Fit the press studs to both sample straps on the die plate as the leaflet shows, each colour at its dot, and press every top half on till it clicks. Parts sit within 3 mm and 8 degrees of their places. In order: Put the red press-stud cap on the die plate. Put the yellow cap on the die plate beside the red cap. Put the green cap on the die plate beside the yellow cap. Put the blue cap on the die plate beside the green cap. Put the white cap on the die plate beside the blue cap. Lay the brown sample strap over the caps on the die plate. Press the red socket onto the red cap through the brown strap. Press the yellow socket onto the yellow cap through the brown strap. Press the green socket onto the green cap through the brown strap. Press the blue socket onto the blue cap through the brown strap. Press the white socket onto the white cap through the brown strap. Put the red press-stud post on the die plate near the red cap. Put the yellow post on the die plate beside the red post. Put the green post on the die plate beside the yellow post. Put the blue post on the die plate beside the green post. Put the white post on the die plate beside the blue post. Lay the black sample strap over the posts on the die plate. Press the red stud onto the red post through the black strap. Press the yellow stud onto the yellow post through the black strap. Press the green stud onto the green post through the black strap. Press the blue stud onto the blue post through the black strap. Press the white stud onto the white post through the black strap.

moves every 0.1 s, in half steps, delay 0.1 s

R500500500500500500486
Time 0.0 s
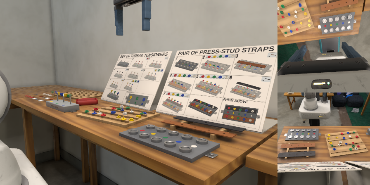C507 R496479410500600500563500423110e439410336

R498504504
R492512510500500500473
R484524523500498500500
R478538535500498500478
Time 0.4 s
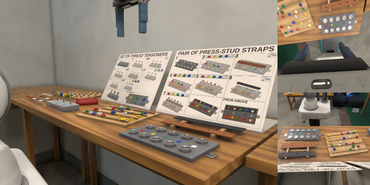C507 R495481411500600500563500423087e439410337

R470554548500498500500
R462568561500498500482
R458576566
R457578567501498502481
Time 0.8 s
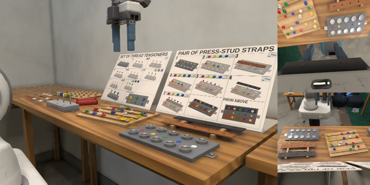C507 R488493422500600499565499424056e442410343

R457578567
R457578567502498499481
R458580566502498499500
R459580563501496502481
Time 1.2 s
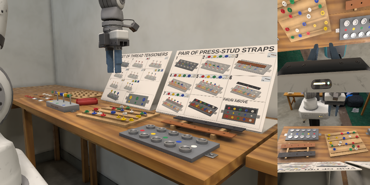C507 R478510436500600499566499425029e445413355

R460582562
R461584559
R467580550502498499500
R476572539
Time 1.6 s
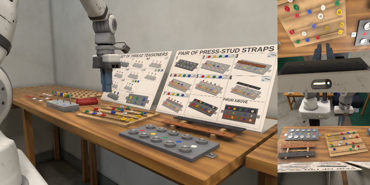C507 R470528449499600499567500426014e447419371

R484558526
R492542513
R496524505501498502500
hold
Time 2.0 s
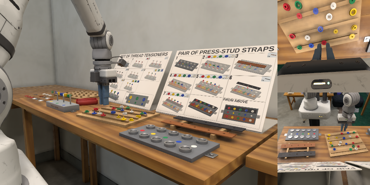C507 R467539453500600500567500426014e448424380

hold
hold
R500500500
R502512499
R500524497
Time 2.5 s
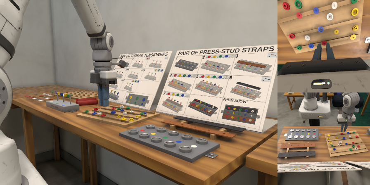C507 R467539454499600500568500427014e448425381

R500530497
R499528498499500498500
R500522500
R500516500
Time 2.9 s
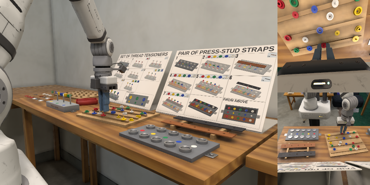C507 R467545453500600500568500427014e449427384

hold
R499504498
R500502500500500500486
hold
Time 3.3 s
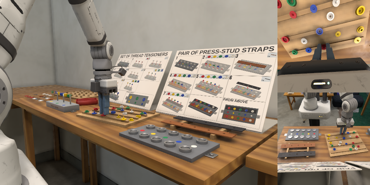C507 R467547453500600499568500427014e449427385

R500500500
hold
hold
hold
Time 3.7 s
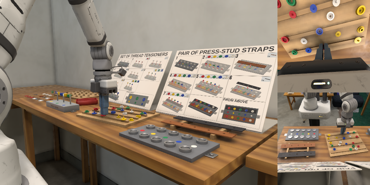C507 R467548453500600499568500427003e449428385

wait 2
R500488500
R500476497
R506460488
R514450475
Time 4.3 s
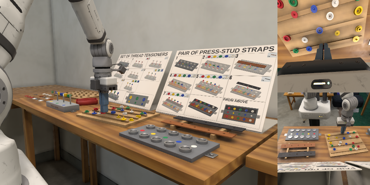C507 R467544453500600499568500427003e448427384

R530446452
R541454430
R549466417
R553478412
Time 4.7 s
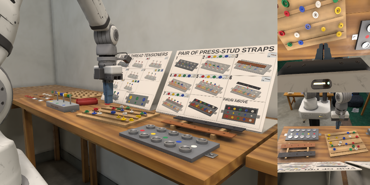C507 R474534441500600500568500427003e449420373

R555486411
R555492411
R553500412
R553504412
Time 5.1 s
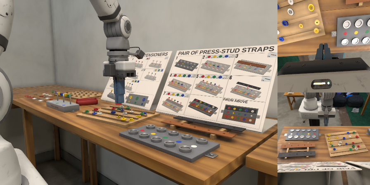C507 R485531423500600500568500427003e450415360

R548508422
R538512436
R526516457
R516516474
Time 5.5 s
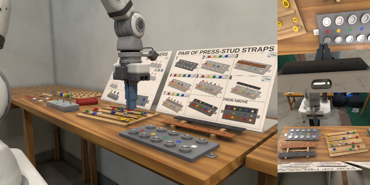C507 R495533408500600500568500427003e451413352

R506510488
hold
hold
hold
R500520500
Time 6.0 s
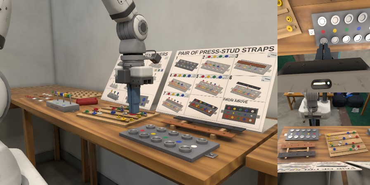C507 R496535405500600499568500427003e452414352

R500540500
R502550499
R500544500
R500534500
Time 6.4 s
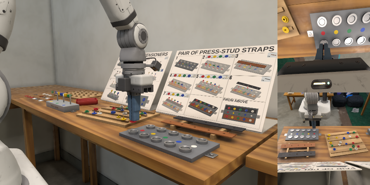C507 R496542405500600499568500427003e456415356

R500524500
R500514500
R500508500
hold
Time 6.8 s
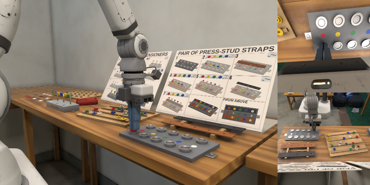C507 R496548405500600499568500427003e458417359

hold
R500500500500500500511
hold
hold
hold
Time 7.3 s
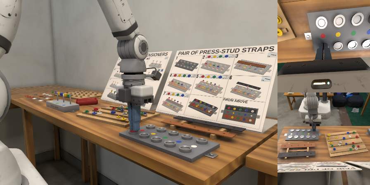C507 R496548405500600499568500427003e459417359

hold
hold
R500498500
R499490498
R498476501
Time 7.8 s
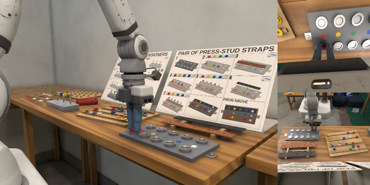C507 R496548405500600499568500427014e459417359

R497460510
R494450523
R485450552
R479460578
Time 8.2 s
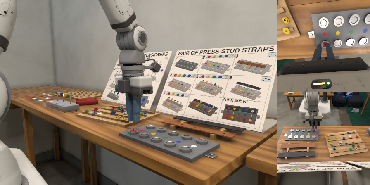C507 R495541407500600499568500426014e455415356

R473478594
R473494594
R476506585
R481516570
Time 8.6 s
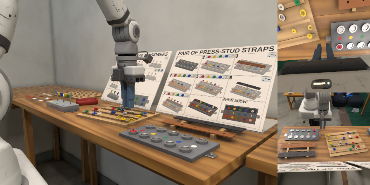C507 R490535425500600499568499427014e454417363

R487520548
R492518527
R497510510
R500504503
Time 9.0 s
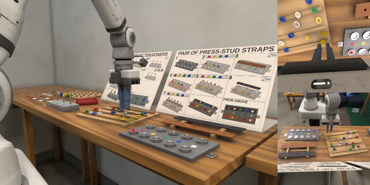C507 R487539436500600499568499427014e455421372

hold
hold
R500512500
R500524500
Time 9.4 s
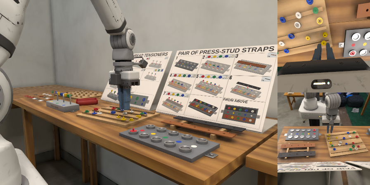C507 R487540437500600499568500427014e455422372

R500530500
R499528498
R499522498
R500514500
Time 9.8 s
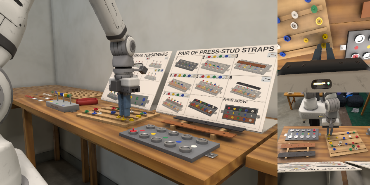C507 R487546437500600499568500427014e457423375

R500508500
R500504500
R500502500
R500500500500500500486
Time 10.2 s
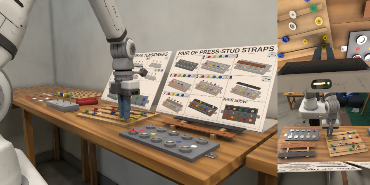C507 R487547437500600499568500427014e457424376

hold
hold
hold
hold
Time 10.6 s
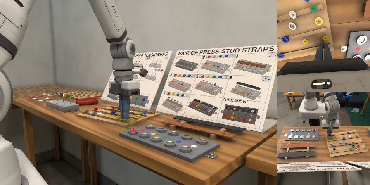C507 R487547437500600499568500427003e457424376

hold
R500490500
R500478497
R503460490
R508448477
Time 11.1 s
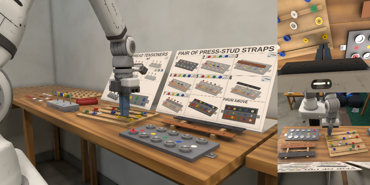C507 R487544436500600499568500427003e457423375

R519448450
R530458425
R537476410
R538490408
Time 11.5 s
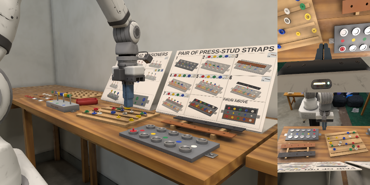C507 R492534425500600500568500427003e454418364

R539504406
R538512408
R533518418
R525520434
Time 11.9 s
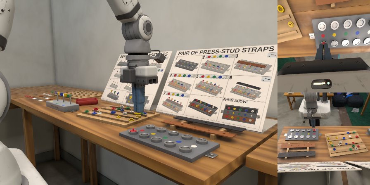C507 R500536405499600500568500427003e455415354

R518520456
R512518475
R505512489
R500504497
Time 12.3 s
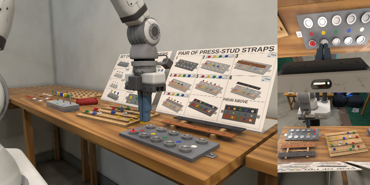C507 R504540397500600500568500427003e456414351

hold
hold
R500514500
R500526500
R500532500
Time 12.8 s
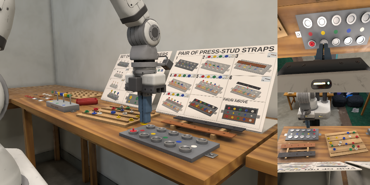C507 R504541397500600499568500427003e457415352

R500526500
R500520500
R500514500
R500510500
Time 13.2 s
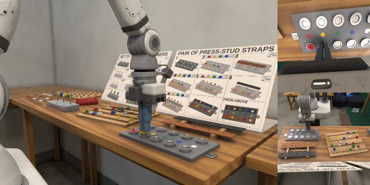C507 R504546397500600499568500427003e460416355

hold
hold
R500500500
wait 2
R500500500500500500511
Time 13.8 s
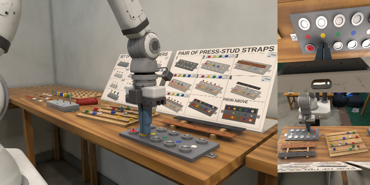C507 R504548397500600499568500427003e461417356

hold
hold
hold
R500492500
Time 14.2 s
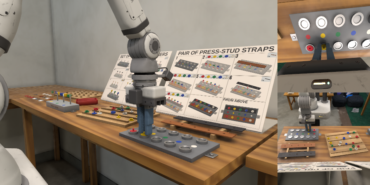C507 R504548397500600499568500427014e461417356

R500482500
R497468510
R495456528
R491452557
